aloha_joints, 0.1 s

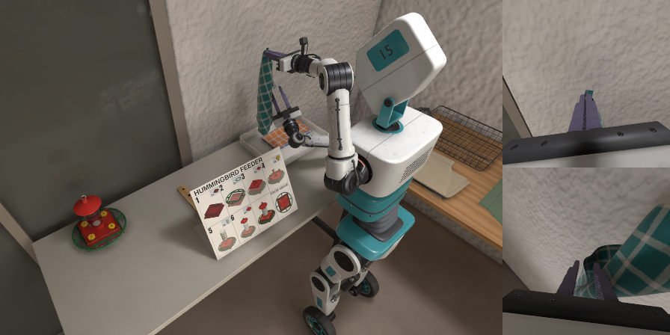R joints 43 -3 -60 78 -81 -74 -120, 639 -26 336, 83 -27 48, 47 80 -37, 34. L joints 158 -7 -145 92 65 -39 -61, 658 13 521, 99 -2 -14, -2 -100 0, 3. Torso joints 401. Base. Camera -314 923 1120, 56 -46 -69, -64 -77 0
[2.761, -0.129, -2.532, 1.610, 1.128, -0.675, -1.066, 0.02, 0.746, -0.045, -1.040, 1.359, -1.419, -1.291, -2.096, 0.26, 0.401, 0.000, 0.000, 0.000]

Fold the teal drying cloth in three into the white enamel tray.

[2.761, -0.130, -2.532, 1.609, 1.130, -0.676, -1.067, 0.00, 0.759, -0.064, -1.022, 1.353, -1.396, -1.289, -2.124, 0.26, 0.401, 0.000, 0.000, 0.000]
